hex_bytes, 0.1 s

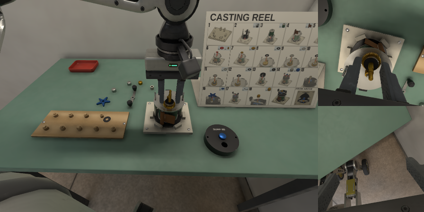R 465 128 121, 0 100 0, 93 0 -37, 110. L 28 237 265, 0 100 0, -100 0 2, 31. Base. Head 22 45. Camera 1203, 0 71 70, 100 0 0

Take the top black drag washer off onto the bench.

8008008008008008000008007FF806800800800B7D800800800800800
